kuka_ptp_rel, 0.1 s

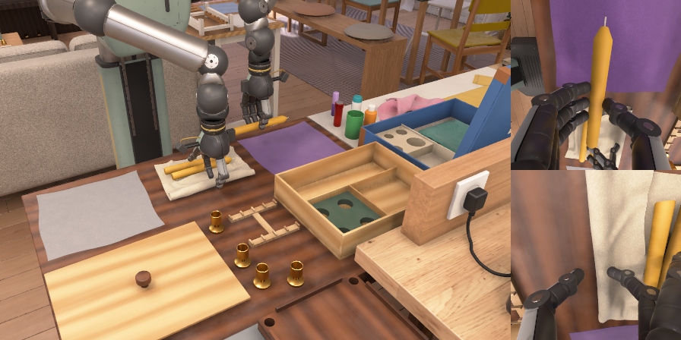R joints 99 3 -122 61 -68 25 -28, 626 -60 833, -5 0 -100, -100 5 5, 30, tips 0 -25 145, 23 100 131, 0 23 146, -23 101 130. L joints 113 25 -119 100 -68 17 -21, 540 135 905, 0 -1 -100, 100 -7 0, 15, tips 0 17 145, 23 -15 147, 0 -16 146, -23 -16 146. Torso joints 676. Base. Camera 1503 -515 1505, -70 46 -55, 55 83 0

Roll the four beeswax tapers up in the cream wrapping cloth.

R: GRIP(29.4)
L: GRIP(0.6)
